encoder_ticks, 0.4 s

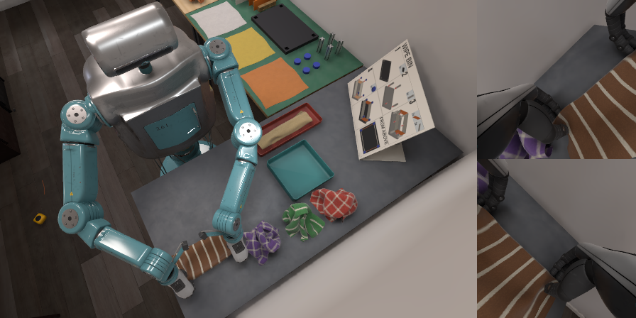R joints 73 33 -68 73 53 -71 38, 623 -225 788, -25 0 -97, 97 1 -25, 18, tips 15 31 125, 21 63 126, 4 64 125. L joints 85 -6 -87 43 58 -68 55, 622 -26 787, -26 0 -97, -97 -1 26, 18, tips 15 -30 124, 21 -63 125, 4 -63 125. Torso joints 235. Base. Camera 757 -40 1781, -40 19 -90, 51 86 -5
2884,2423,1276,2879,2653,1240,2477,18,15,31,125,21,63,126,4,64,125,3013,1978,1054,2536,2706,1276,2675,18,15,-30,124,21,-63,125,4,-63,125,235,0,0,2048

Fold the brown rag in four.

2890,2406,1278,2842,2655,1249,2459,31,15,24,124,21,70,125,4,70,125,3014,1954,1061,2479,2713,1290,2642,31,15,-24,124,21,-69,126,4,-70,125,235,0,0,2048
